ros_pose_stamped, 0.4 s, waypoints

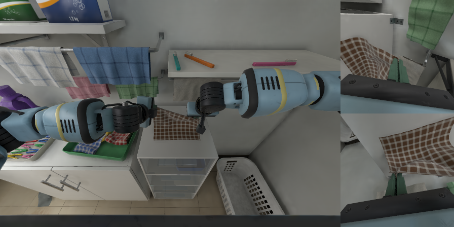R 531 -121 1030, 52 0 -85, 0 100 0, 3. L 552 75 1063, 83 -24 -50, 48 -15 87, 2. Base. Head 0 43. Camera 151 0 1398, 73 0 -68, 0 -100 0
right_pose: {position: {x: 0.5313, y: -0.1209, z: 1.0303}, orientation: {x: 0.002, y: 0.963, z: -0.001, w: 0.270}}
right_gripper: {position: 0.0025}
left_pose: {position: {x: 0.5520, y: 0.0746, z: 1.0634}, orientation: {x: 0.695, y: 0.517, z: 0.302, w: 0.398}}
left_gripper: {position: 0.0019}
base: {forward: 0.0000, left: 0.0000, turn_left: 0.000}
head: {pan: 0.001, tilt: 0.749}

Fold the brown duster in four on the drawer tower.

right_pose: {position: {x: 0.5333, y: -0.1214, z: 1.0272}, orientation: {x: 0.002, y: 0.962, z: 0.000, w: 0.274}}
right_gripper: {position: 0.0000}
left_pose: {position: {x: 0.5562, y: 0.0746, z: 1.0599}, orientation: {x: 0.693, y: 0.520, z: 0.304, w: 0.397}}
left_gripper: {position: 0.0001}
base: {forward: 0.0000, left: 0.0001, turn_left: 0.000}
head: {pan: -0.002, tilt: 0.748}
